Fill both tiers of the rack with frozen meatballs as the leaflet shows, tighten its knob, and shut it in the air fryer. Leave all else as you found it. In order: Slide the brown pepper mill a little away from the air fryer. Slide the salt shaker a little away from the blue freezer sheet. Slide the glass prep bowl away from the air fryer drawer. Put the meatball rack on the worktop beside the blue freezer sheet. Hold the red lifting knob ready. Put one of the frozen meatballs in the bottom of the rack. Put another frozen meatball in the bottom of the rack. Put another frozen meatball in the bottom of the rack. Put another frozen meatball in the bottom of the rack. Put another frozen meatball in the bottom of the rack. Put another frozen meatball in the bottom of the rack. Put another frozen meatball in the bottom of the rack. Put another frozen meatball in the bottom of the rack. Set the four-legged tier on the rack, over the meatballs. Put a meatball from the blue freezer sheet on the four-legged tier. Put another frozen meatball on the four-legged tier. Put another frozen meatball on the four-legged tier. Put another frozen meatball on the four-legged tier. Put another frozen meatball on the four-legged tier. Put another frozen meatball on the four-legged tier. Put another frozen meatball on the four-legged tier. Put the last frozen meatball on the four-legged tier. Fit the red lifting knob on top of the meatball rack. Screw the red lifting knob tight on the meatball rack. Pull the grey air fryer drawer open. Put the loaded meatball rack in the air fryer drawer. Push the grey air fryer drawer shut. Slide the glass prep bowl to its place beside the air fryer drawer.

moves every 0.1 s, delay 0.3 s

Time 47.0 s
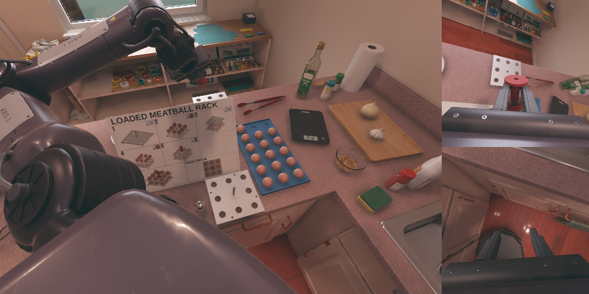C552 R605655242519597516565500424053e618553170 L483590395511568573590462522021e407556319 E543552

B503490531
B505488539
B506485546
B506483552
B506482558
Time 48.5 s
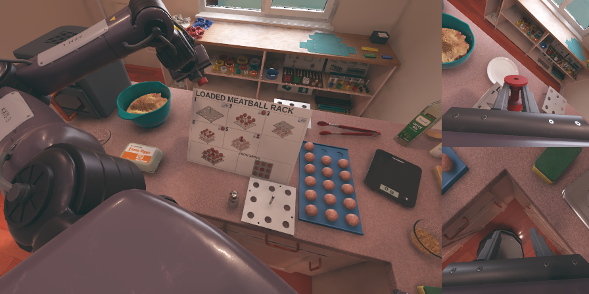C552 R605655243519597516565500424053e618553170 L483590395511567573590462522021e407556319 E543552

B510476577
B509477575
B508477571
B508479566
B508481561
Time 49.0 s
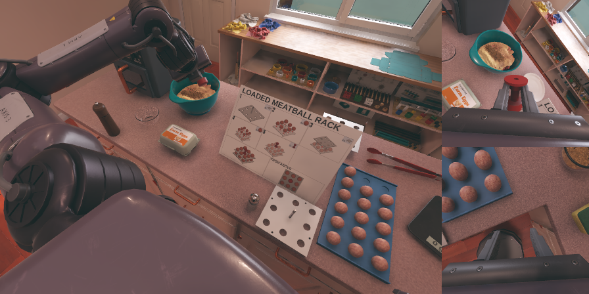C552 R605655243519597516565500424053e618553170 L483590395511567573590462522021e407556319 E543552

B507482555
B505484549
B504486543
B504489535
B503491528
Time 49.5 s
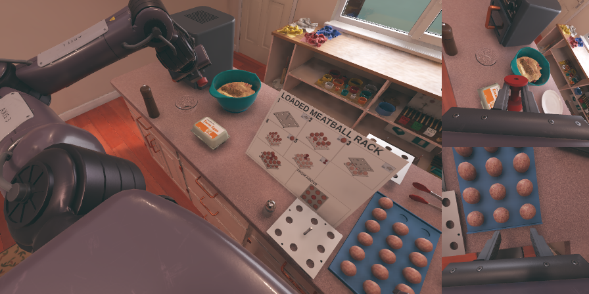C552 R605655243519597516565500424053e618553170 L483590395511567573590462522021e407556319 E543552

B502494520
B501496512
hold
hold
hold
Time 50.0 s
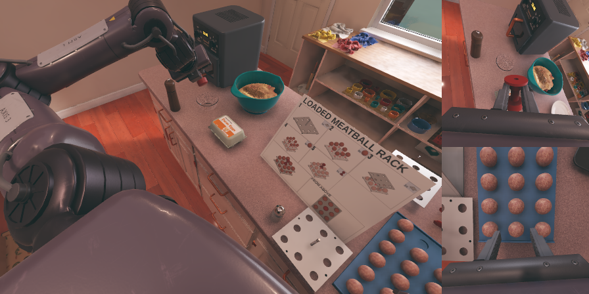C552 R605655242519597516565500424053e618553170 L483590395511567573590462522021e407556319 E543552

E491500
E469500
E438501
E405501
E378502
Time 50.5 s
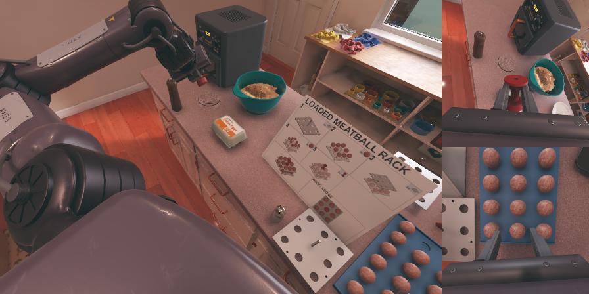C552 R605655243519597516565500424053e619553171 L482590395510567573590462523021e407556318 E543552

E361502
E355503
E362502
E380502
E409501
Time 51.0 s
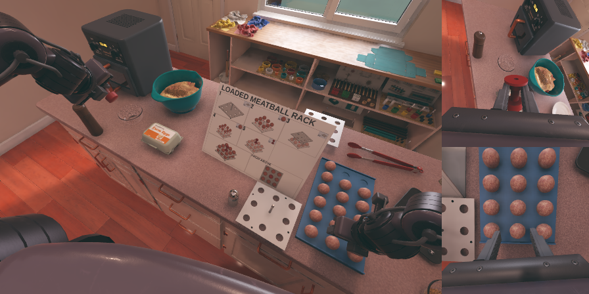C553 R585654291509597523594500466053e632553235 L403590364473568569567462564021e375555260 E513552

E445501
hold
hold
hold
hold
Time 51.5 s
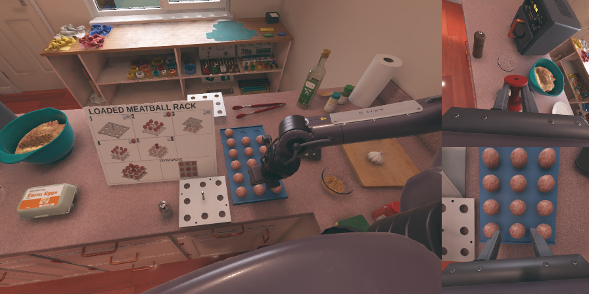C553 R534654327494597524597500526053e605552308 L344590283439568541518462591021e380555182 E478553

hold
hold
R503503502503501501500
R506506504505503502500
R505504502
R503501500
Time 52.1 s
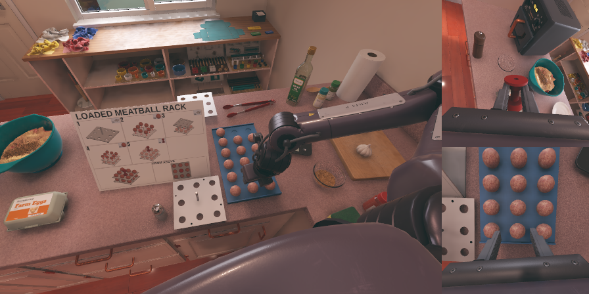C553 R531654329493597524596500529053e603552311 L342590277437568539515462591021e382555177 E477553

hold
hold
hold
hold
R500500499
hold
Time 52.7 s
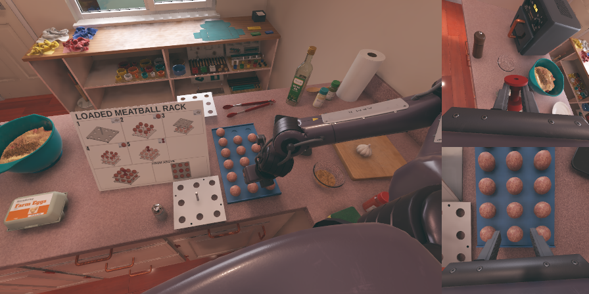C553 R532656330492596528596500526053e605553310 L342590277437568539515462591021e382555178 E477553

hold
R501499500
hold
R501499499501500500500
R501504498
R501513495
R501520495e496511503
R501524495e495515502
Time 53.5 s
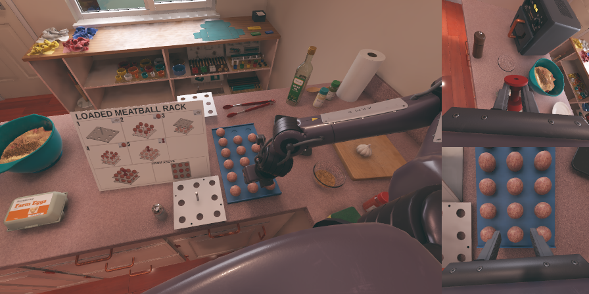C553 R532656330492595529596500526053e604553310 L342590277437568539515462591021e382555178 E477553

R501524497e494513503
R501522498e493510504
R501515499e494507503
R501506499e496504501
hold
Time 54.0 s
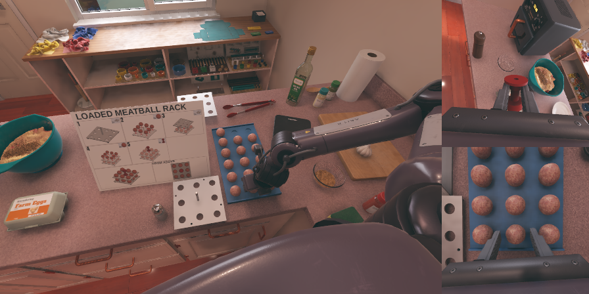C553 R532667328492595529596500526053e602559311 L342590277437568539515462591021e382555178 E477553

hold
R501500500500500500482
R501500500
hold
hold
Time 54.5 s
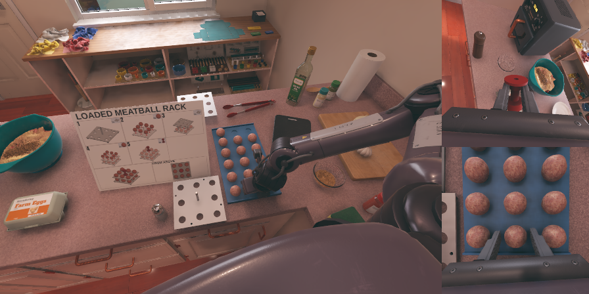C553 R532671328492595529596500526053e601561312 L342590277437567539515462591021e382555178 E477553

hold
hold
R501492499
R501478499
R495468502
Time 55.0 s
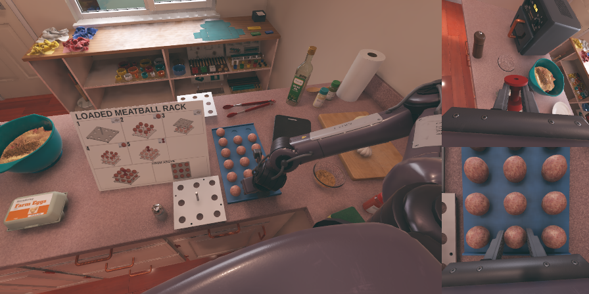C553 R532671328492595529596500526038e601561312 L342590277437568539515462591021e382555178 E477553

R485465509499501499500
R472470515498502499500
R461480520497504499500
R454489521497504499500
R451493516497504499500e445497528
